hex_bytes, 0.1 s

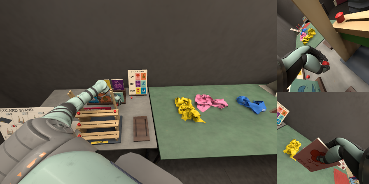R 504 167 165, 3 99 16, 22 -17 96, 3, tips 13 31 105, 21 46 106, 6 47 106. L -179 622 479, -1 99 -10, -100 0 9, 10, tips 13 -26 104, 20 -49 105, 5 -50 105. Base. Head 28 44. Camera 746, 0 70 71, 100 0 0

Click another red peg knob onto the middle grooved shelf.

800800800800800800FFF80080080080080080080080080087D891705807831830FFF800800800800800800800800800800800800800800
